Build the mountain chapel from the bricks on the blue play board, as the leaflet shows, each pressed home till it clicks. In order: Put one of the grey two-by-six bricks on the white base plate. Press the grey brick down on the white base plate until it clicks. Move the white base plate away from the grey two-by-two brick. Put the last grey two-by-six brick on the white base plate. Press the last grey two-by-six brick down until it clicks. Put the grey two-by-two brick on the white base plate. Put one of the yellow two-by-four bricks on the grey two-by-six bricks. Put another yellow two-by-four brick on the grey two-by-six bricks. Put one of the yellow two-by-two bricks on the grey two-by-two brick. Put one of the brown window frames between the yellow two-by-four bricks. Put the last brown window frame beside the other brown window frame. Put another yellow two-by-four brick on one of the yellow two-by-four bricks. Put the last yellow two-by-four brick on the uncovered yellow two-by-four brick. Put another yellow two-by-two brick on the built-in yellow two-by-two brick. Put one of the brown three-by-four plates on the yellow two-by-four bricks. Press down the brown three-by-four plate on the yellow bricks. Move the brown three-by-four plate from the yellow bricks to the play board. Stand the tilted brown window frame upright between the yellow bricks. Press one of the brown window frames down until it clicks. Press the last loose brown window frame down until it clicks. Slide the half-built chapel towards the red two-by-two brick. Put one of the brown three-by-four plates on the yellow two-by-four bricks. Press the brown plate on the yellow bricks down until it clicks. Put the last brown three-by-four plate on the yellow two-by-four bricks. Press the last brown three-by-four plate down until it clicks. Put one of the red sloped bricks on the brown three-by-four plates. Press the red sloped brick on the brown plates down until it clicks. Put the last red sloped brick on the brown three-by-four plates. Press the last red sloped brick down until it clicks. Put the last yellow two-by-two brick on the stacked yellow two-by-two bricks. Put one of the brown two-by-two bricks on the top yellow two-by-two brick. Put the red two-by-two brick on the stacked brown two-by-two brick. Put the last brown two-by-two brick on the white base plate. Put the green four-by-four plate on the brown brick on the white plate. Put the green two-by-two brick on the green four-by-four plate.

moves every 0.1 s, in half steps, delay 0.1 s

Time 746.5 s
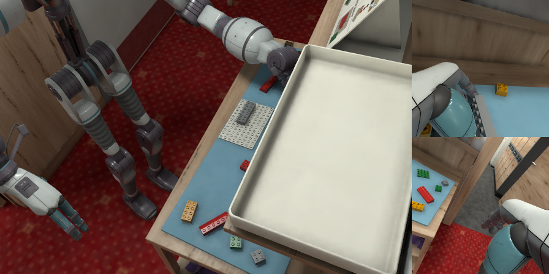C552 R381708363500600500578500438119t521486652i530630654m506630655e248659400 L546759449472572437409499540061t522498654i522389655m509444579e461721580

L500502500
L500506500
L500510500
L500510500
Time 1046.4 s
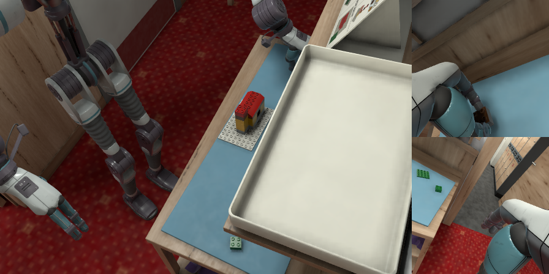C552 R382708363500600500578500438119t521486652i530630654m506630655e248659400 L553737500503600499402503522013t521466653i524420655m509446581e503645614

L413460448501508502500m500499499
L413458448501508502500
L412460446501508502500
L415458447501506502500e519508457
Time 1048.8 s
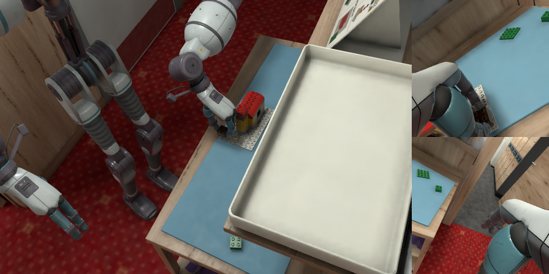C552 R381708363500600500578500438119t521486652i530630654m506630655e248659400 L483754456502600499413502549013t521466653i524420655m509444579e507673572

L501504502500498500500
L501508502500496500500t504480494
L500512500500494500500
L500512500
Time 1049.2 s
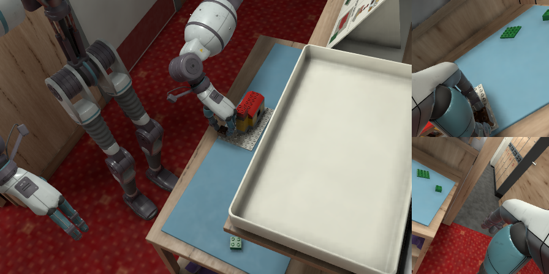C552 R381708363500600500578500438119t521486652i530630654m506630655e248659400 L484755457502600499412502547013t522466653i524420655m509444579e507675572

L500510500500498500500
L500508500
L500508500
L500508500
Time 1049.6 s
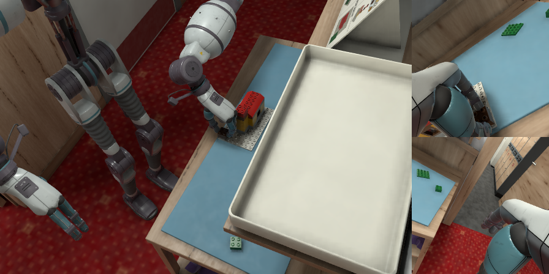C552 R381708363500600500578500438119t521486652i530630654m506630655e248659400 L484757456502600499411502546013t523466653i524420655m509444579e506675572

hold
hold
L500510500499502498500
L499516503
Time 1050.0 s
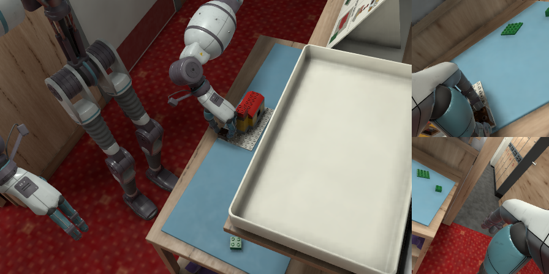C552 R381708363500600500578500438119t521486652i530630654m506630655e248659400 L484758456502600499411502546013t522466653i524420655m509444579e506676572

L501520502
L501522502
L501520502500500500500
Lt502481495
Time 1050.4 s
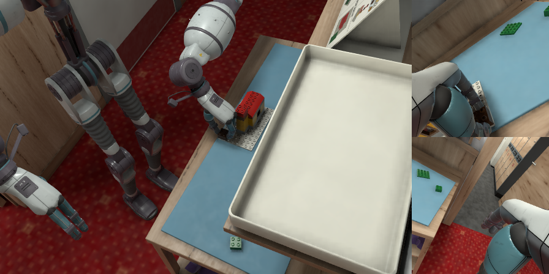C552 R381708363500600500578500438119t521486652i530630654m506630655e248659400 L484759456503600498412503547013t522466653i524420654m509444579e505677572

L501514502e503500497
L501510502
L501506502
L501504502
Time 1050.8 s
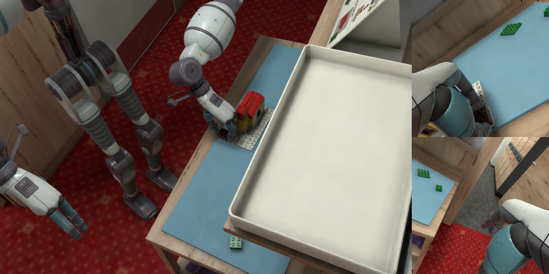C552 R381709363500600500578500438119t521486652i530630654m506630655e248659400 L484759456503600498412504547013t522465652i523420654m509444579e506676572

L500504500
hold
L501504502
hold
Lt501486497i502515496
L500500500t500495499i500505499
L500498500t500501500i500499500
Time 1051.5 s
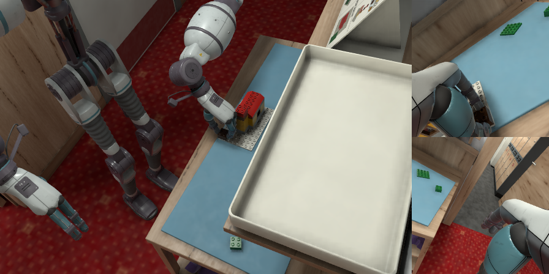C552 R381708363500600500578500438119t521486652i530630654m506630655e248659400 L484759456503600498412504547013t522466653i524420654m509444579e506676572

L501496502
L501494502
L500492500t500500499i500499500
L499488498t500502500i500497500
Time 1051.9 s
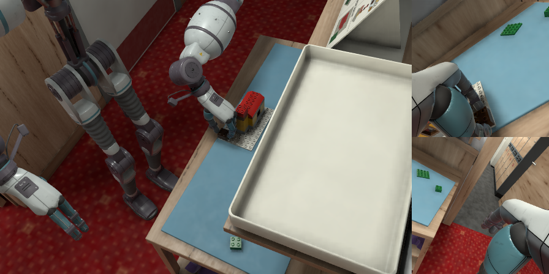C552 R381708363500600500578500438119t521486652i530630654m506630655e248659400 L484758457503600498412503547017t522468653i523418655m509444579e506676572

L502480495500498500500t500506500i499493500m500501504
L505472487500494500500m500500507
L507474475501492502500m500500507e506494474
L509482470501492502500m500500507e506496467
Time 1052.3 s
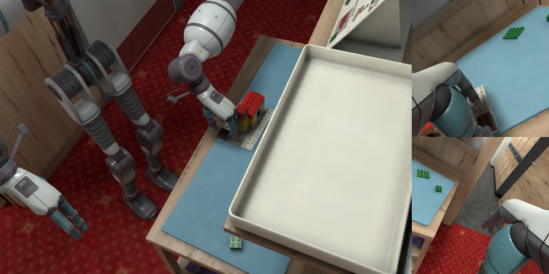C552 R381708363500600500578500438119t521486652i530630654m506630655e248659400 L484753455503600498411504545023t522472653i523412655m509445583e507675571

L510490478m500501506
L503498492500498500500m500501505
Lm500500503
Lm500500502
